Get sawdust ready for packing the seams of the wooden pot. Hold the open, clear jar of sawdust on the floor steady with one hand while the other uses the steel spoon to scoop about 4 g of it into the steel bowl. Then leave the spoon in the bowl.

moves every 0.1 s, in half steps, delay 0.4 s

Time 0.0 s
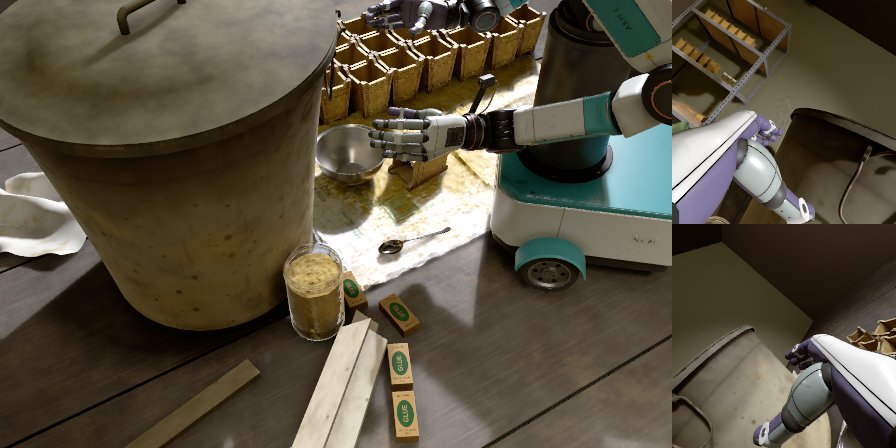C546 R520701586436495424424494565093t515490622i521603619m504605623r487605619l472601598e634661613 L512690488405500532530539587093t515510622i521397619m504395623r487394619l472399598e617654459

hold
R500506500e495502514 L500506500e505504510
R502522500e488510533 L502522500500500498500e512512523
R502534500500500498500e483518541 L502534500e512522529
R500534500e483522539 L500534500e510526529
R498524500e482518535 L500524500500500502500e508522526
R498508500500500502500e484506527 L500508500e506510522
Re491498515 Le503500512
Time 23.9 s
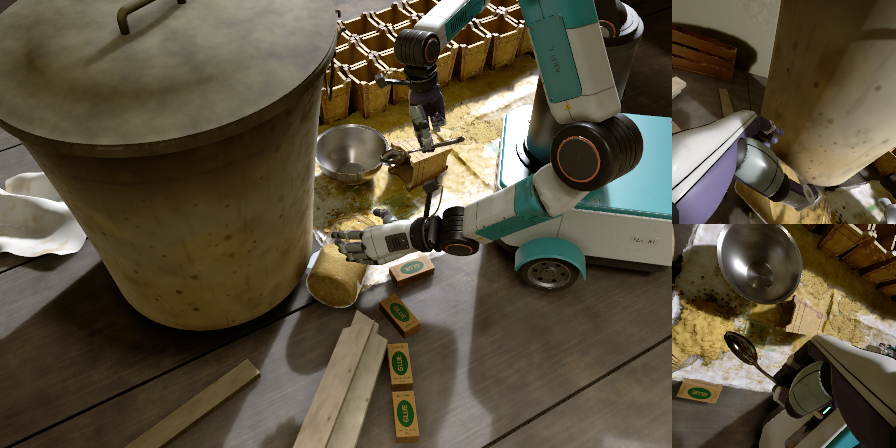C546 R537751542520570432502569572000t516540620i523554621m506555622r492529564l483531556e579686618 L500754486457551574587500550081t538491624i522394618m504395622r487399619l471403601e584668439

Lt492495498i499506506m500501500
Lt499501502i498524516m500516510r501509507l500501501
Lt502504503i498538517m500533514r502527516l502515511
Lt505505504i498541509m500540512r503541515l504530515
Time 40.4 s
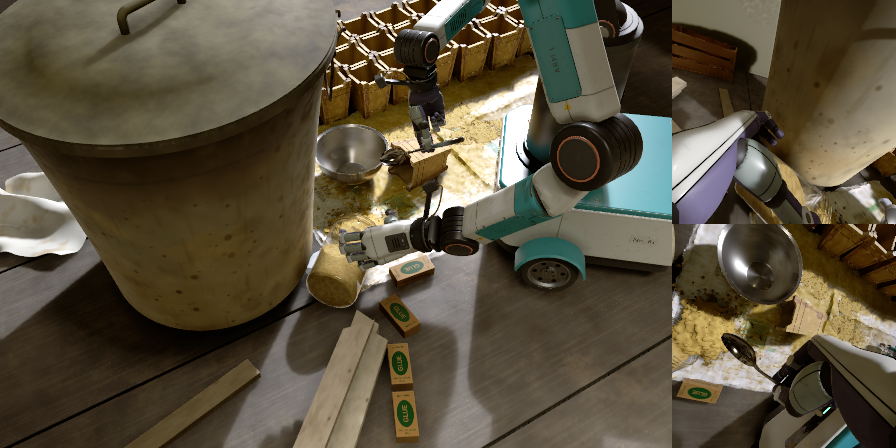C546 R537751542520570432502569572000t516541621i524553621m506555622r492529564l483531556e579686618 L500755486457551574586500550093t518520618i524411609m505407616r486413611l467423596e584668439

hold
hold
hold
L500498500
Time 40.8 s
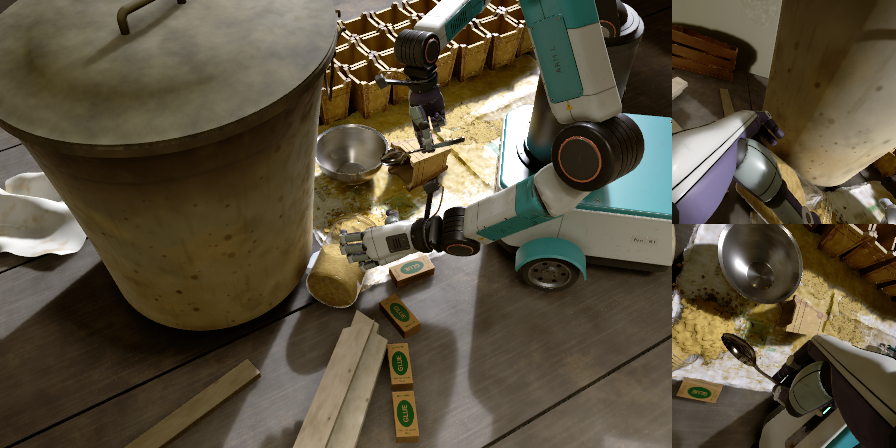C546 R537751541521570432502569572000t516541621i524553621m506555622r492529564l483531556e579686618 L500755486457551574586500550093t518520618i524411609m505407616r486413611l467423596e584668439

hold
hold
hold
hold
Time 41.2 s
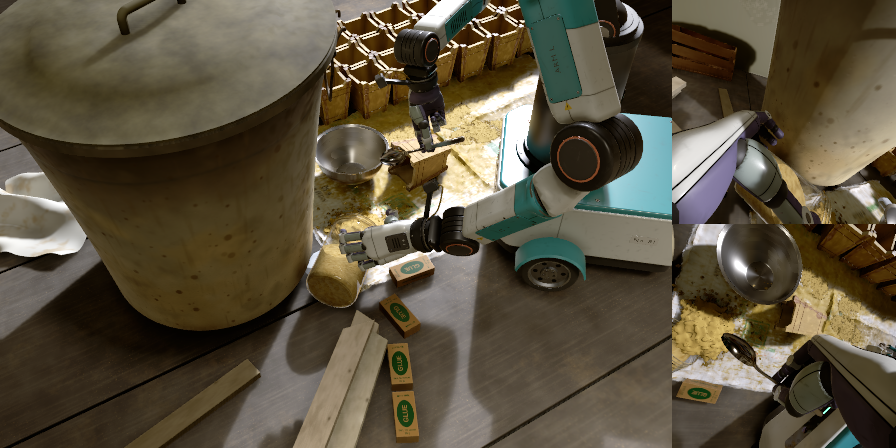C546 R537751542520570432502569572000t516541621i524553621m506555622r492529564l483531556e579686618 L500754486457551574587500550093t518520618i524411609m505407616r486413611l467423596e584668439

Rt503511495m500496498
hold
hold
hold
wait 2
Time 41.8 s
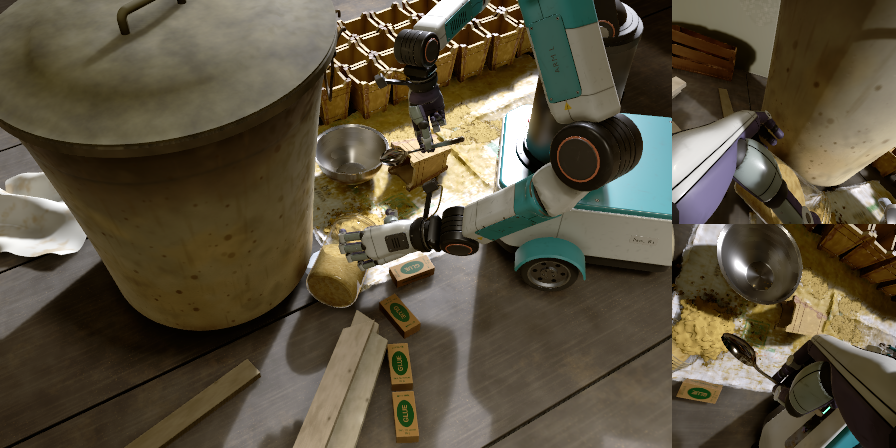C546 R537751542520570432502569572000t516541621i524553621m506555622r492529564l483531556e579686618 L500754486457551574587500550093t518520618i524411609m505407616r486413611l467423596e584668439

hold
hold
hold
hold
hold
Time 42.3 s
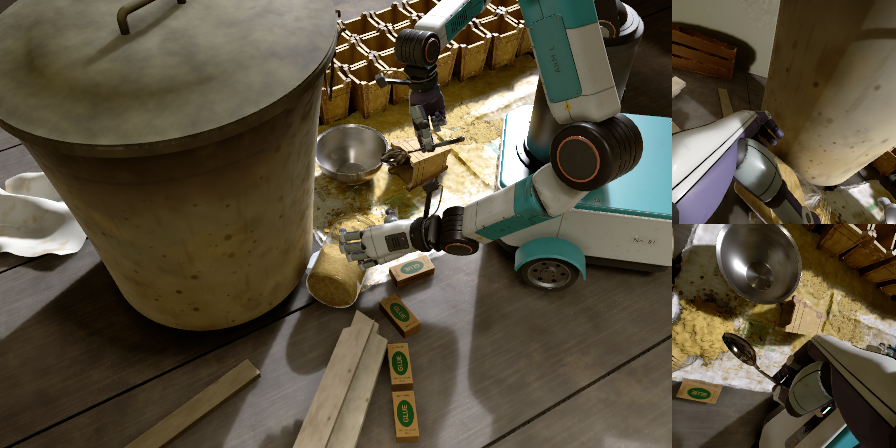C546 R537751542520570432502569572000t516541621i524553621m506555622r492529564l483531556e579686618 L500754486457551575587500550093t518520618i524411609m505407616r486413611l467423596e584668439

hold
hold
hold
hold
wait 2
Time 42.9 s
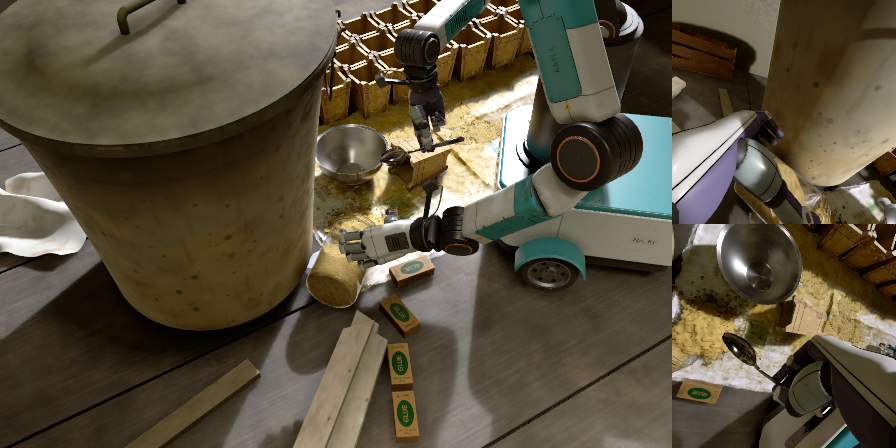C546 R537751542520570432502569572000t516541621i524553621m506555622r492529564l483531556e579686618 L500754486457551574587500550093t518520618i524411609m505407616r486413611l467423596e584668439

L502500498
L500500500
hold
hold
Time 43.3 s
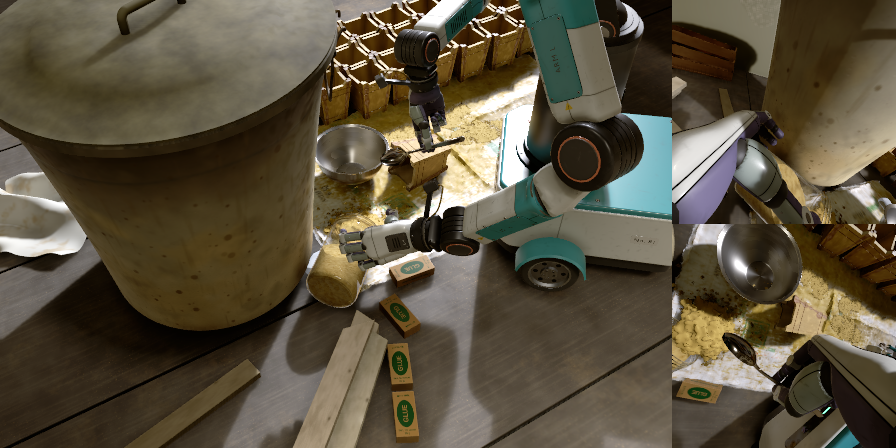C546 R537751542520570432502569572000t516541621i524553621m506555622r492529564l483531556e579686618 L500754486457551574587500550093t518520618i524411609m505407616r486413611l467423596e584668439

hold
hold
hold
hold
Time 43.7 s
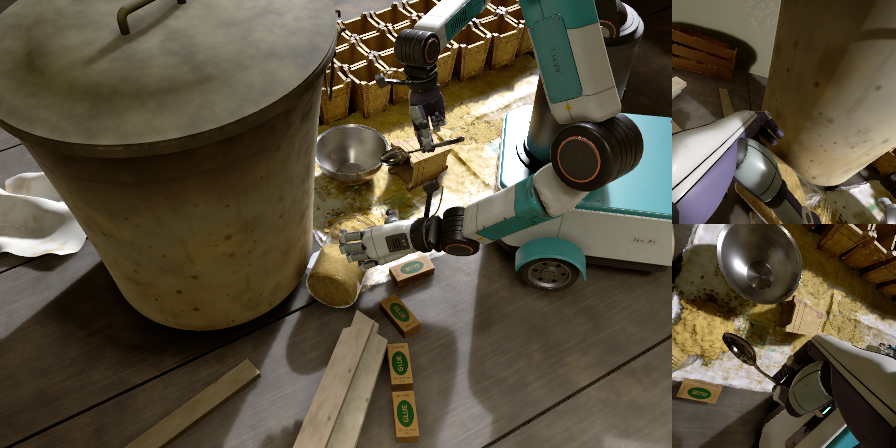C546 R537751542520570432502569572000t516541621i524553621m506555622r492529564l483531556e579686618 L500755486457551574587500550093t518520618i524411609m505407616r486413611l467423596e584668439

hold
hold
hold
hold
L502498498
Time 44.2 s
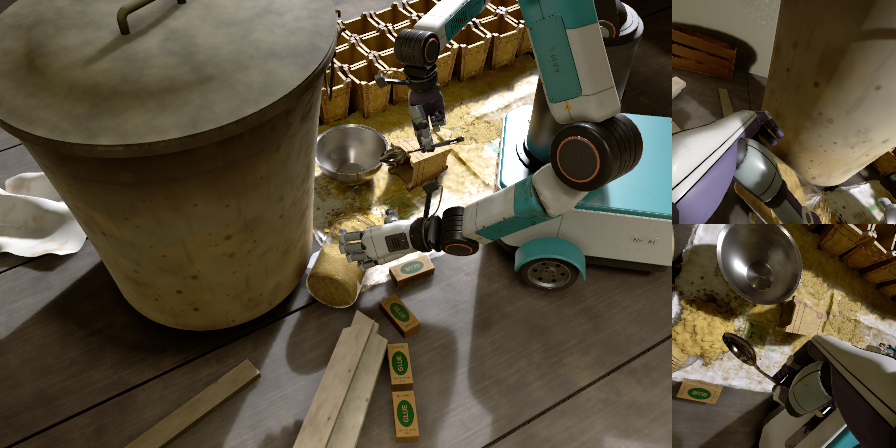C546 R537751542520570432502569572000t516541621i524553621m506555622r492529564l483531556e579686618 L500755486457551574587500550093t518520618i524411609m505407616r486413611l467423596e584668439

hold
hold
hold
hold
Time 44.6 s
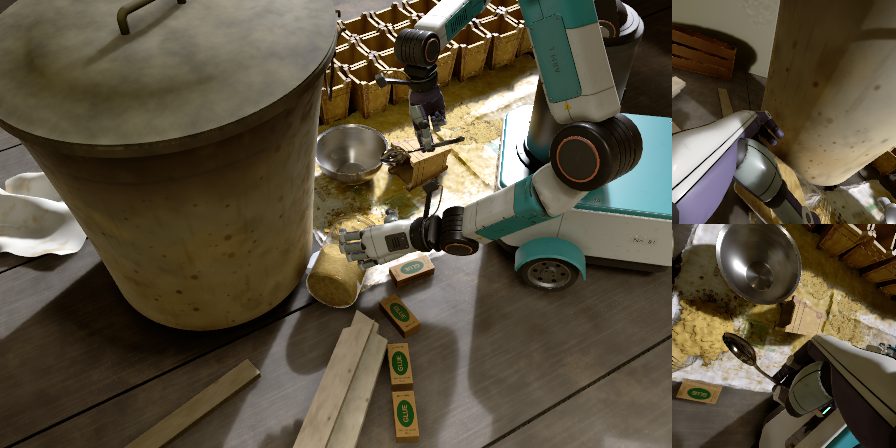C546 R537751542520570432502569572000t516541621i524553621m506555622r492529564l483531556e579686618 L500755486457551575587500550093t518520618i524411609m505407616r486413611l467423596e584668439

hold
L500500500
hold
hold
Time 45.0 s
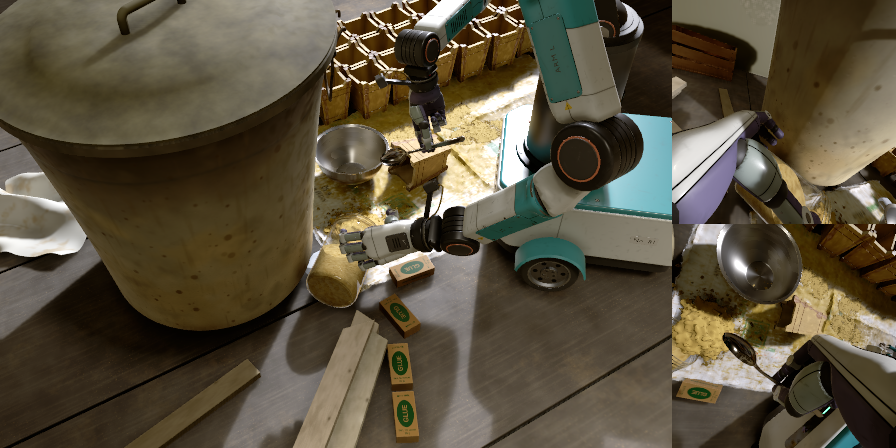C546 R537751542520570432502569572000t516541621i524553621m506555622r492529564l483531556e579686618 L500754486457551574587500550093t518520618i524411609m505407616r486413611l467423596e584668439

hold
hold
hold
hold
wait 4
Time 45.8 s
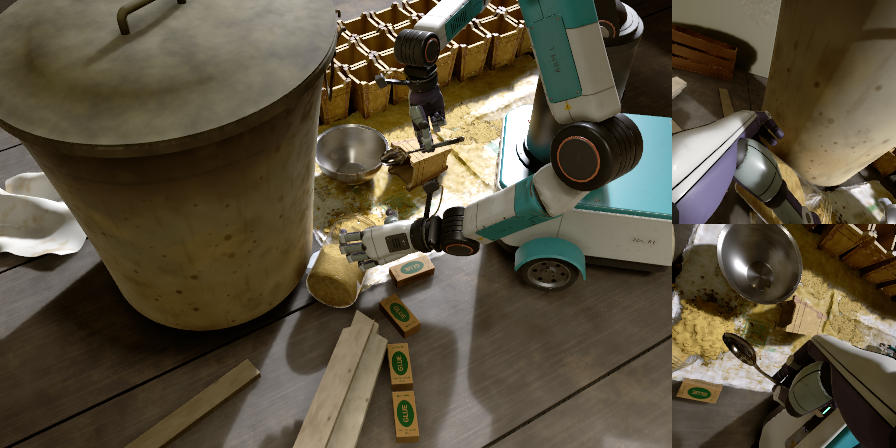C546 R537751542520570432502569572000t516541621i524553621m506555622r492529564l483531556e579686618 L500755486457551574587500550093t518520618i524411609m505407616r486413611l467423596e584668439

hold
hold
hold
hold
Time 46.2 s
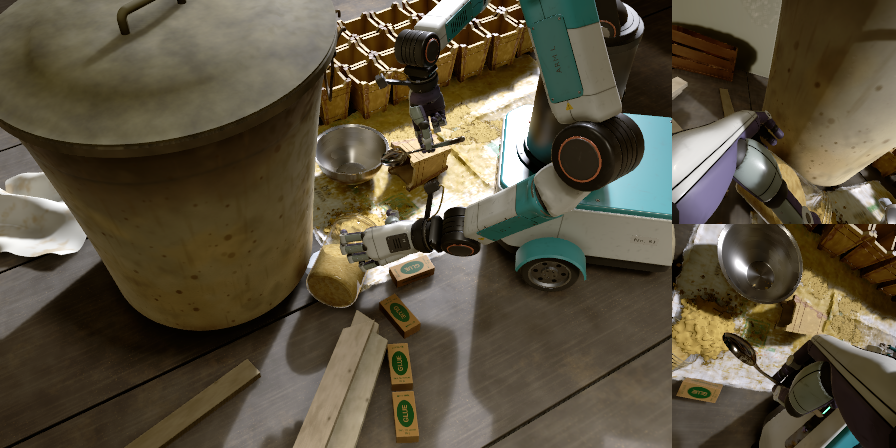C546 R537751541521570432502569572000t516541621i524553621m506555622r492529564l483531556e579686618 L501755486457551574586500550093t518520618i524411609m505407616r486413611l467423596e584668439

hold
hold
hold
hold
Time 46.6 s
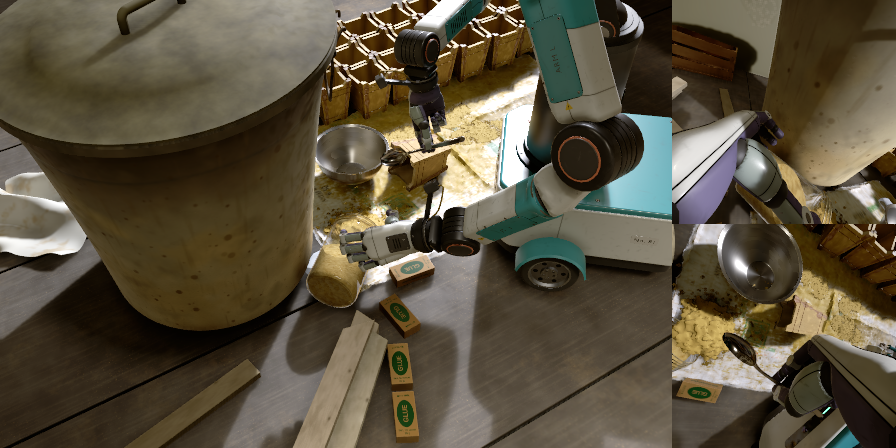C546 R537751541520570432502569572000t516541621i524553621m506555622r492529564l483531556e579686618 L500755486457551574586500550093t518520618i524411609m505407616r486413611l467423596e584668439

hold
hold
hold
hold
hold
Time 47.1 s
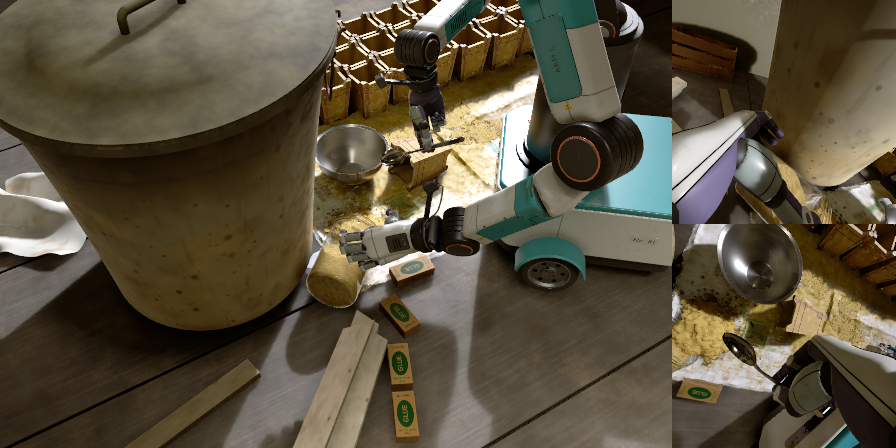C546 R537751542520570432502569572000t516541621i524553621m506555622r492529564l483531556e579686618 L500755486457551574586500550093t518520618i524411609m505407616r486413611l467423596e584668439

hold
hold
hold
hold
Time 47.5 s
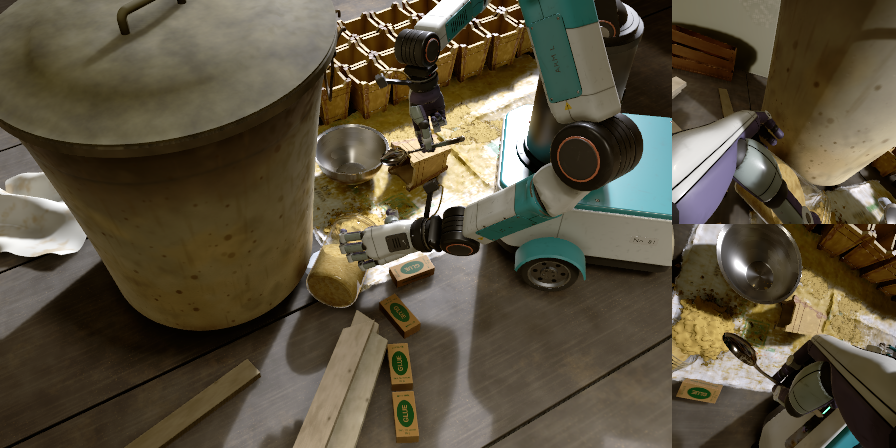C546 R537751542520570432502569572000t516541621i524553621m506555622r492529564l483531556e579686618 L500755486457551574587500550093t518520618i524411609m505407616r486413611l467423596e584668439

hold
hold
hold
hold
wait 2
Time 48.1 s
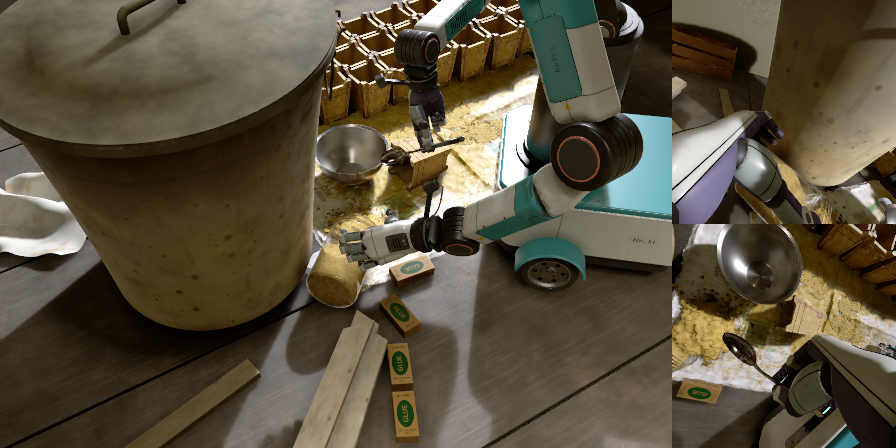C546 R537751542520570432502569572000t516541621i524553621m506555622r492529564l483531556e579686618 L500755486457551574587500550093t518520618i524411609m505407616r486413611l467423596e584668439

hold
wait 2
L500498500
hold
L498500502
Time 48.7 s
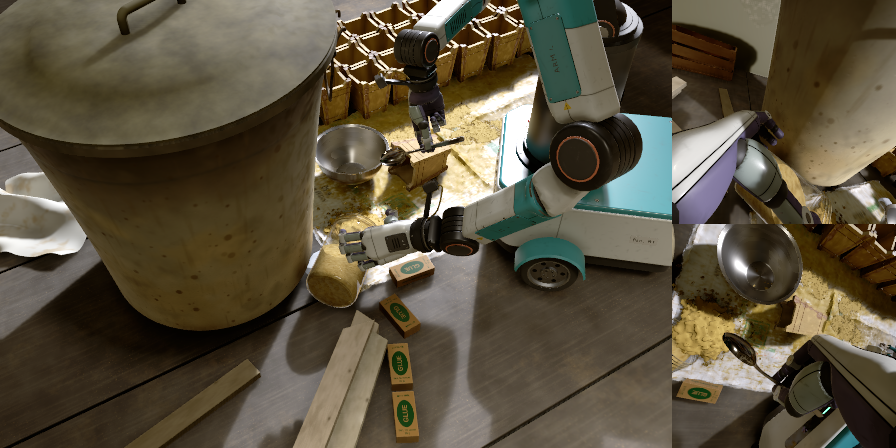C546 R537751542520570432502569572000t516541621i524553621m506555622r492529564l483531556e579686618 L500755486457551574586500550093t518520618i524411609m505407616r486413611l467423596e584668439

hold
hold
hold
hold
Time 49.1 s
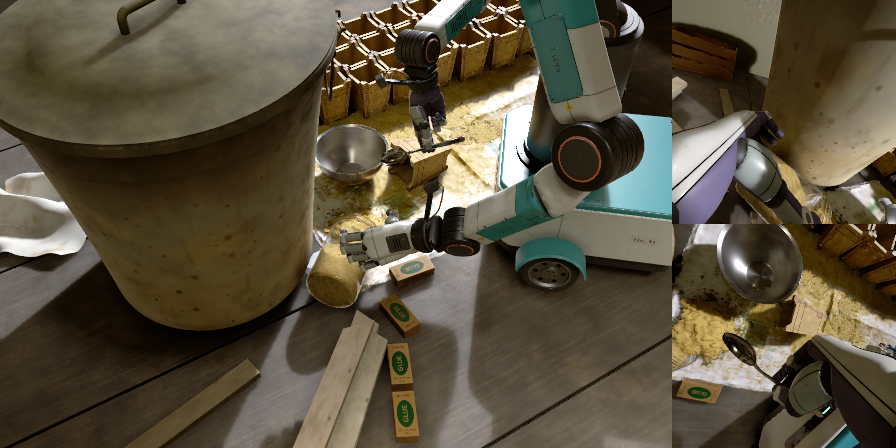C546 R537751542520570432502569572000t516541621i524553621m506555622r492529564l483531556e579686618 L500754486457551574586500550093t518520618i524411609m505407616r486413611l467423596e584668439

hold
hold
hold
hold
hold
